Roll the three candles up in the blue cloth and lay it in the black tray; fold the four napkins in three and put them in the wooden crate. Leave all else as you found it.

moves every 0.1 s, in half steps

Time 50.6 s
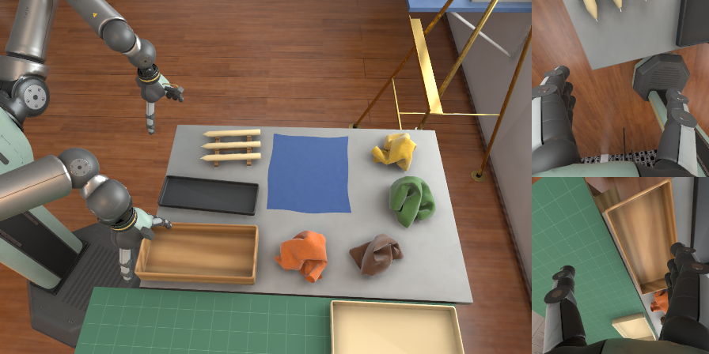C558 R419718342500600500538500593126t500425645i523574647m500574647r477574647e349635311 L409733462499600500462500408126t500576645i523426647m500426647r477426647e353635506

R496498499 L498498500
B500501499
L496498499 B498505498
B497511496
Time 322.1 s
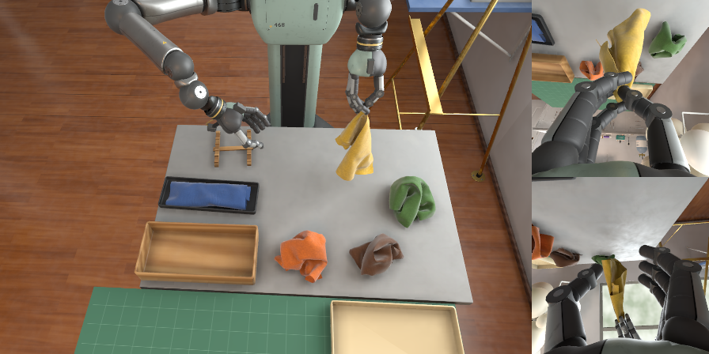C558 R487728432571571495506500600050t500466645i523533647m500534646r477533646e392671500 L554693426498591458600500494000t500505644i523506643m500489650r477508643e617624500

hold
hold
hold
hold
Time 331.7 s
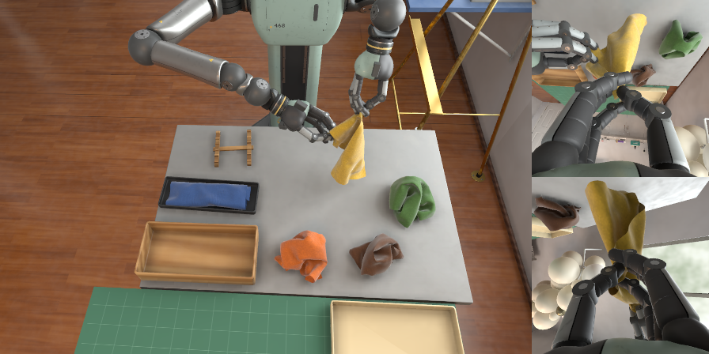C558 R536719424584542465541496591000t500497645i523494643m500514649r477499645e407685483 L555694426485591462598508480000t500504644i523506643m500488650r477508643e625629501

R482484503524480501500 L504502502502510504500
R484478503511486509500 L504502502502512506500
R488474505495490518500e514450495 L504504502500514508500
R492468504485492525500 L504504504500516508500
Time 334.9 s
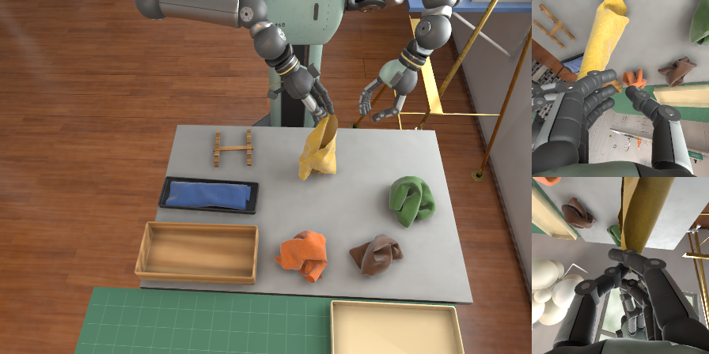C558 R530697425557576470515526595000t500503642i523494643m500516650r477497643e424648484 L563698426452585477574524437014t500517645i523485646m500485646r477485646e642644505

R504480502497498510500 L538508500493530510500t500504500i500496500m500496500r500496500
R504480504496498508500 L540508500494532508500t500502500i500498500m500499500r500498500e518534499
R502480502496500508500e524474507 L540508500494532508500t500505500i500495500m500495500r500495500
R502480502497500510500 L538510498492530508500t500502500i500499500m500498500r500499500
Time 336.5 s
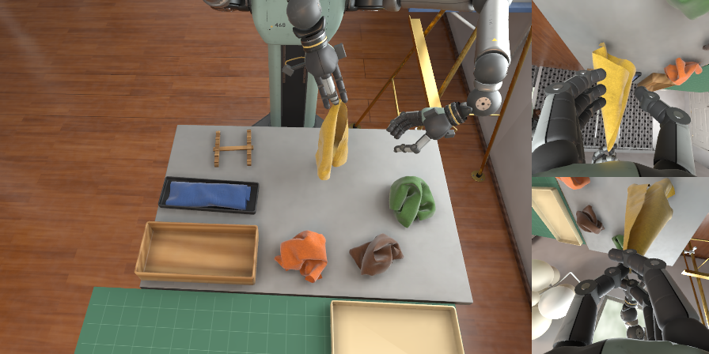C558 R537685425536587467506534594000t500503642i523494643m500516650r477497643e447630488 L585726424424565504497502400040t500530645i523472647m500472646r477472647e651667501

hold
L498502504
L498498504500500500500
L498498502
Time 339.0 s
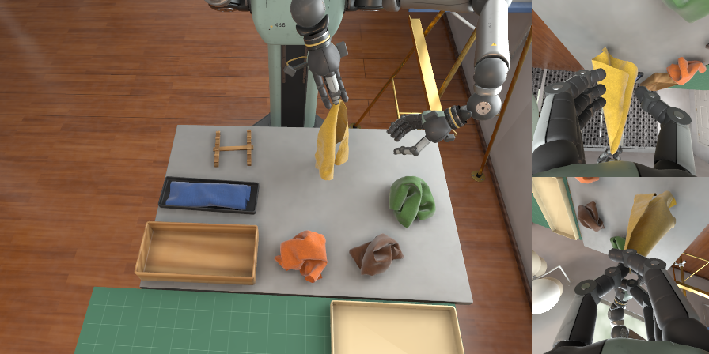C558 R537683424533588467485540591000t500503642i523494643m500516650r477497643e451627490 L586728424424565505494500400040t500530645i523472647m500472646r477472647e651668501

R498496496489470515500
R498496496489468517500
R496494496487470517500
R498494496487470515500
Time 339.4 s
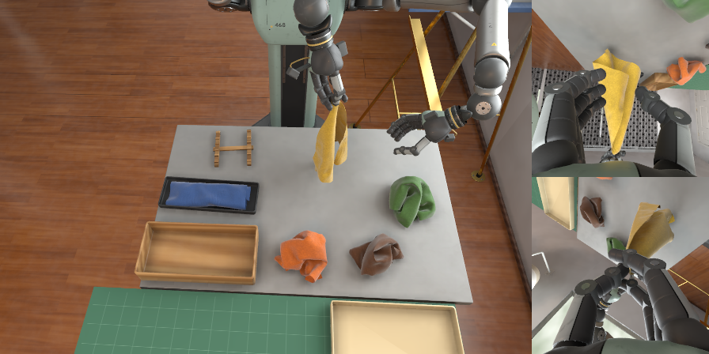C558 R537683422530589466463544582000t500503642i523494643m500516650r477497643e454625492 L586728424424565505494500400040t500530645i523472647m500472646r477472647e651668501

R498496498489470515500
R498494496489470515500
R498494496489470517500
R498494496489470517500
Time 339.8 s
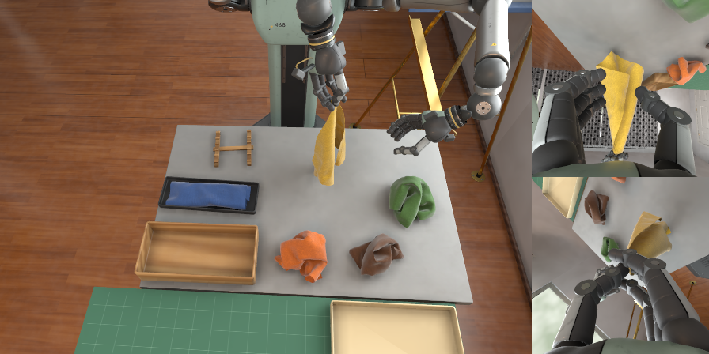C558 R537682421527590465441544567000t500503642i523494643m500516650r477497643e458623494 L586728424424565505494500400040t500530645i523472647m500472646r477472647e651668501

R498496496487470515500
R496496496487470515500
R496496496489470517500
R498494496489470517500
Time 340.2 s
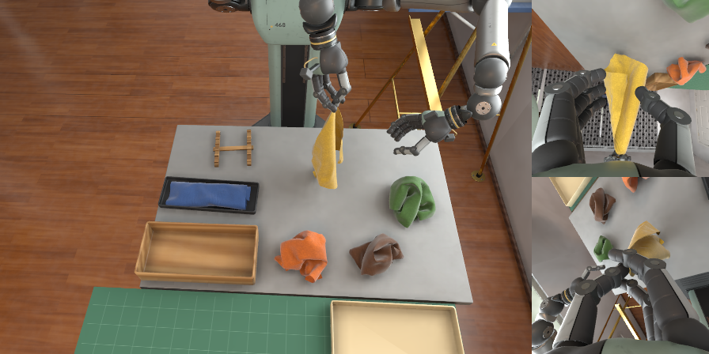C558 R537681419524590463420540545000t500503642i523494643m500516650r477497643e460620497 L586728424424565505494500400040t500530645i523472647m500472646r477472647e651668501

R498496498489470515500e517490513
R498494496489470515500
R498494498489472515500
R498496498491476513500
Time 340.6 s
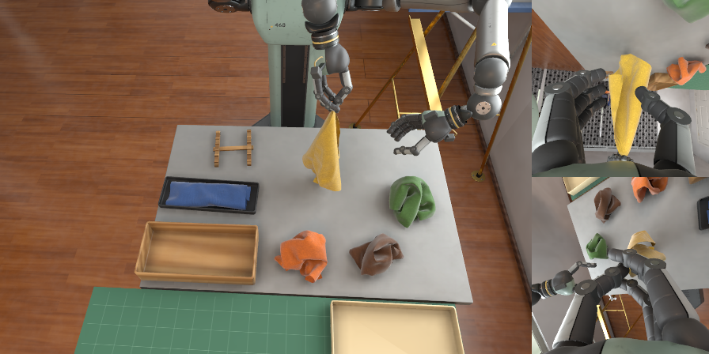C558 R537681418522589461408533523000t500503642i523494643m500516650r477497643e463618500 L586728424424565505494500400040t500530645i523472647m500472646r477472647e651668501

R496498498492482508500
R496498498494488506500
R498498502496492504500
R498498504
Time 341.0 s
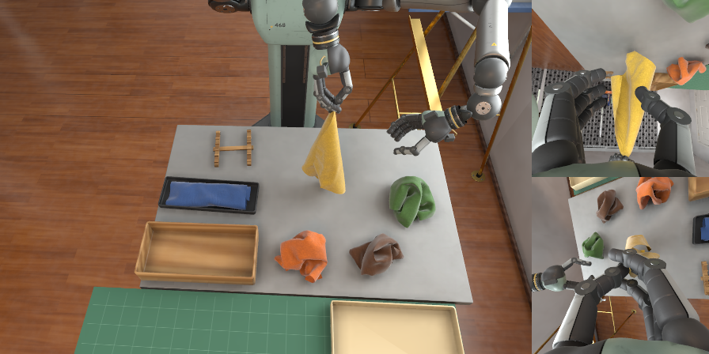C558 R537681417521589459405528511000t500503642i523494643m500516650r477497643e464617501 L586728424424565505494500400040t500530645i523472647m500472646r477472647e651668501

hold
hold
R498498502
hold
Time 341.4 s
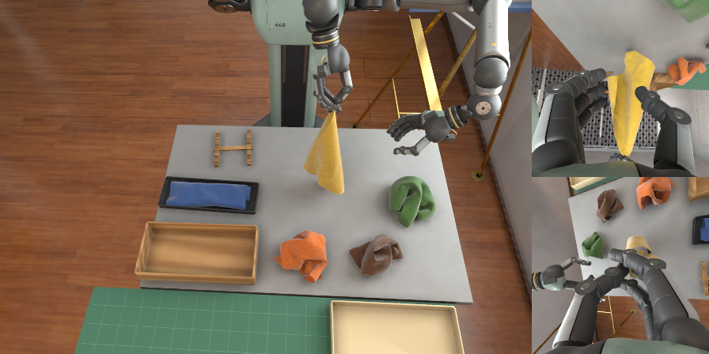C558 R537681417521589459405528511000t500503642i523494643m500516650r477497643e464617501 L586728424424565505494500400040t500530645i523472647m500472646r477472647e651668501

hold
hold
hold
hold
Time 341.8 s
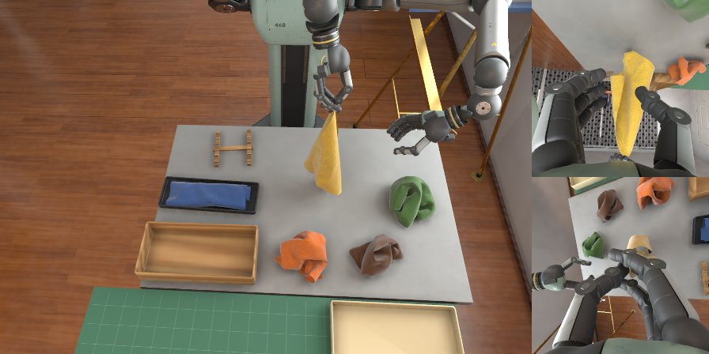C558 R537681417521589459405528511000t500503642i523494643m500516650r477497643e464617501 L586728424424565505494500400040t500530645i523472647m500472646r477472647e651668501

hold
hold
hold
hold
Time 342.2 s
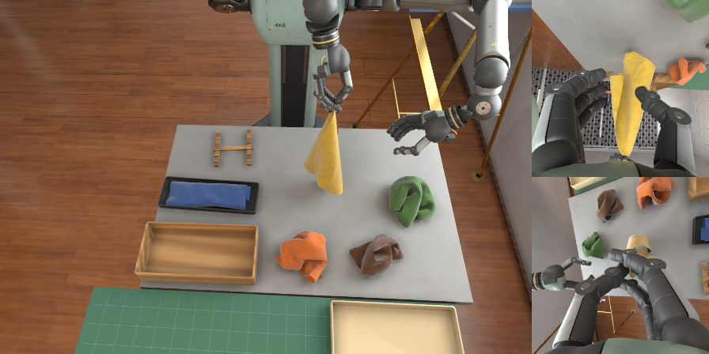C558 R537681417521589459405528511000t500503642i523494643m500516650r477497643e464617501 L586728424424565505494500400040t500530645i523472647m500472646r477472647e651668501

hold
hold
hold
hold
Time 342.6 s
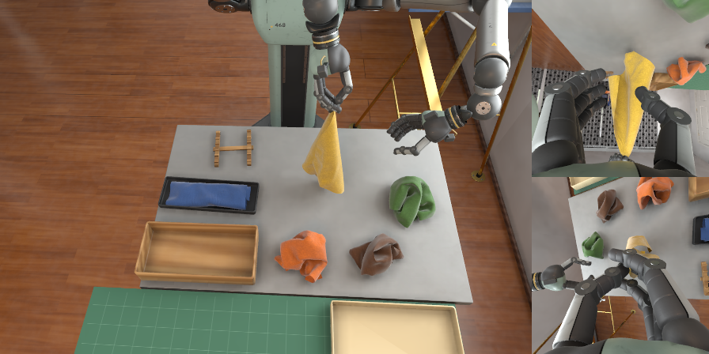C558 R537681417521589459405528511000t500503642i523494643m500516650r477497643e464617501 L586728424424565505494500400040t500530645i523472647m500472646r477472647e651668501

hold
hold
hold
hold
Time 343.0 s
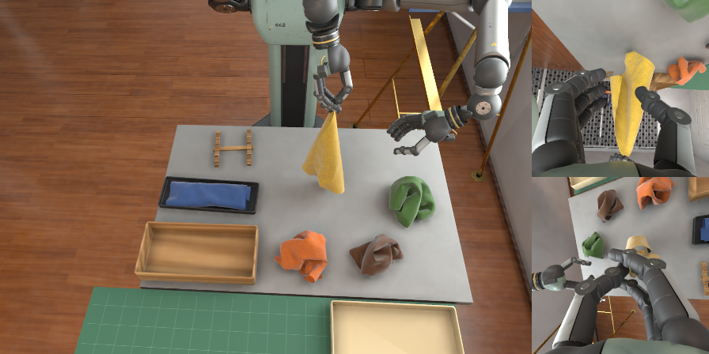C558 R537681417521589459405528511000t500503642i523494643m500516650r477497643e464617501 L586728424424565505494500400040t500530645i523472647m500472646r477472647e651668501

hold
hold
hold
hold
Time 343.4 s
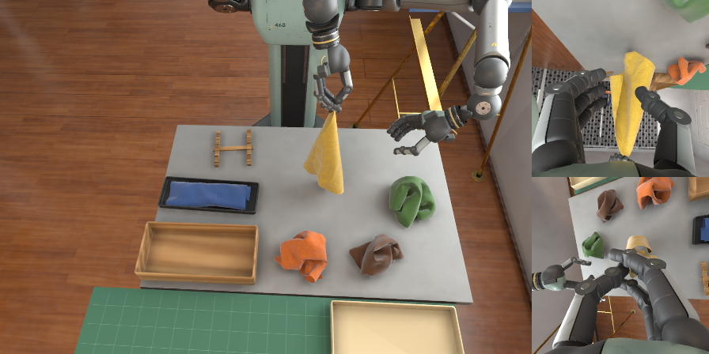C558 R537681417521589459405528511000t500503642i523494643m500516650r477497643e464617501 L586728424424565505494500400040t500530645i523472647m500472646r477472647e651668501

hold
hold
hold
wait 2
L492500498500504504500
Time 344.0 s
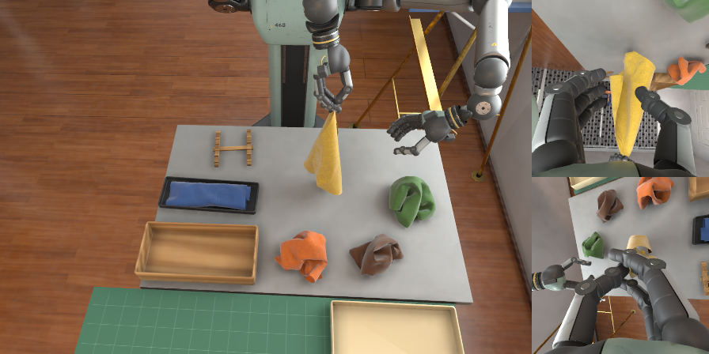C558 R537681417521589459405528511000t500503642i523494643m500516650r477497643e464617501 L586728424424564505494500400040t500530645i523472647m500472646r477472647e651668501

L482502495501510510500i500499500m500499500r500499500
L471504488503514514500
L465506484505518518500t500501500i500498500m500499500r500499500
L459506480505522522500i500499500m500499500r500499500
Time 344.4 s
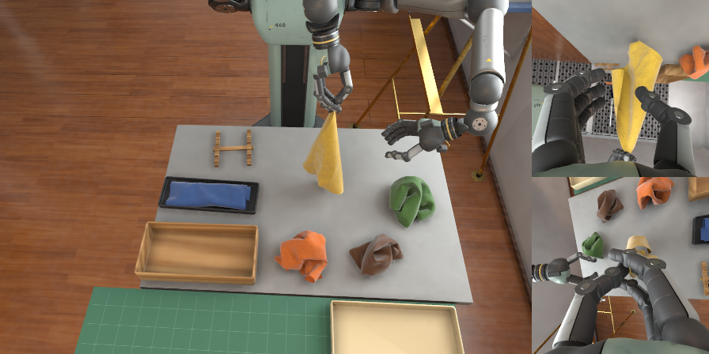C558 R537681417521589459405528511000t500503642i523494643m500516650r477497643e464617501 L579729421418555516482502402041t500530645i523471647m500471647r477471647e646669493

L455508479503524524500i500499500m500499500r500499500
L455508479504526526500t500501500i500499500m500499500r500499500
L453508483505524524500m500499500r500499500
L447514493505518518500
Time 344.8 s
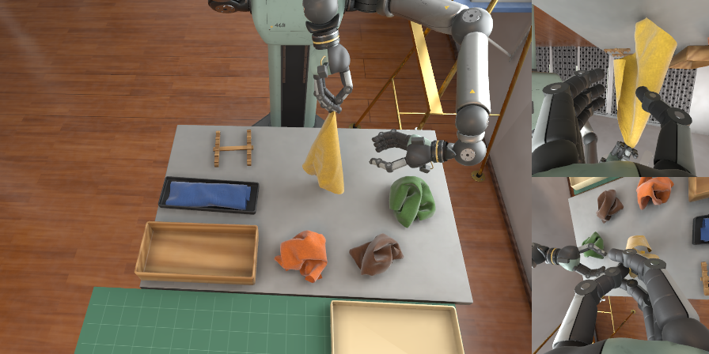C558 R537681417521589459405528511000t500503642i523494643m500516650r477497643e464617501 L569731417414538534464501407043t500531645i523470647m500470647r477470647e633674478

L442520507503512514500
L443522517
L447522521
L457518521
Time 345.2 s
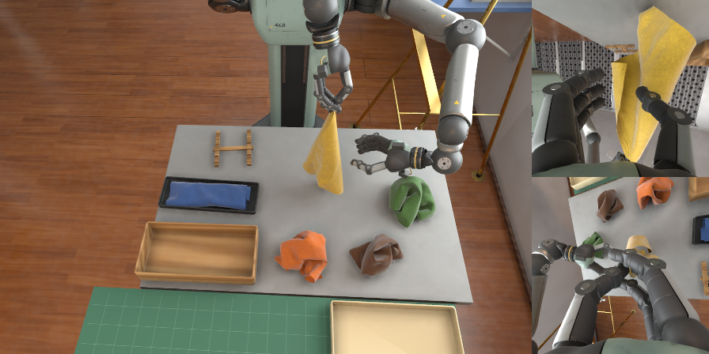C558 R537681417521589459405528511000t500503642i523494643m500516650r477497643e464617501 L558736420414534537460500408043t500531645i523470647m500470647r477470647e630680475

L469514516
L483506509
hold
hold
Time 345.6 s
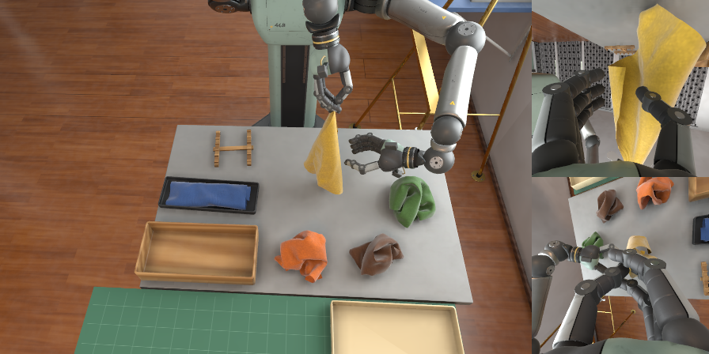C558 R537681417521589459405528511000t500503642i523494643m500516650r477497643e464617501 L555738421414534537461500408043t500531645i523470647m500470647r477470647e631682476

L494502504500506502500
L488506507502512504500t500499500i500502500m500501500r500501500
L482510507504518508500
L481512509505522510500m500502500r500502500
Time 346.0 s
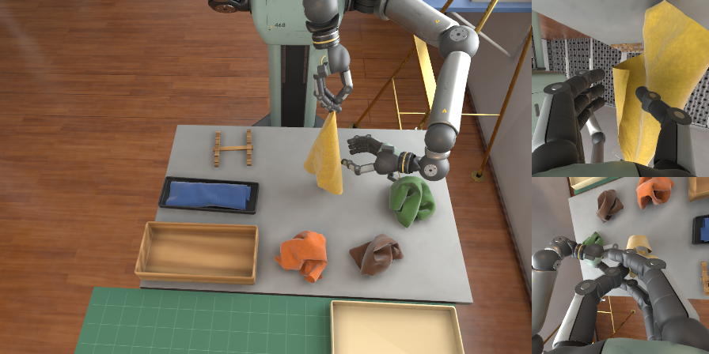C558 R537681417521589459405528511000t500503642i523494643m500516650r477497643e464617501 L553740422416529546451500413042t500531645i523471647m500471647r477471647e625683472

L477512513502518508500t500497499
L475510516502512504500t500499500
L475508520
L477506517
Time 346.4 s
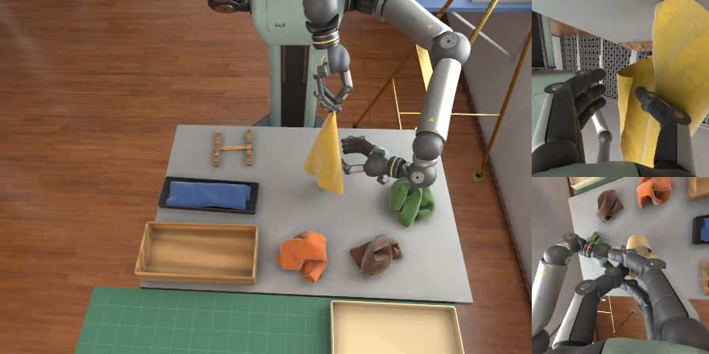C558 R537681417521589459405528511000t500503642i523494643m500516650r477497643e464617501 L548742426419526553445500417040t500530645i523472647m500472646r477472647e620685468

L481504515
L485502511500500500500
hold
hold
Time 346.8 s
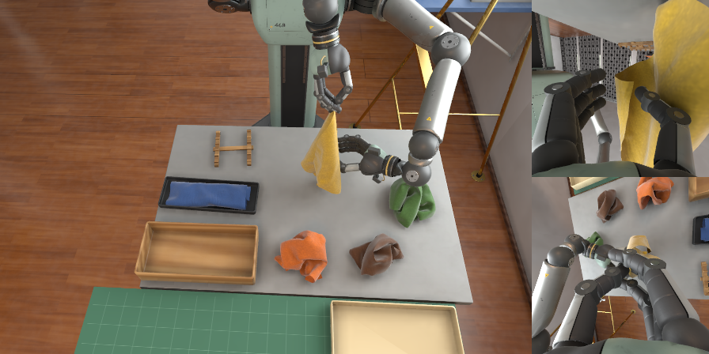C558 R537681417521589459405528511000t500503642i523494643m500516650r477497643e464617501 L546743427419526553445500417040t500530645i523472647m500472646r477472647e620686469

L498498502
hold
hold
Lt500499500i500501500m500501500r500501500
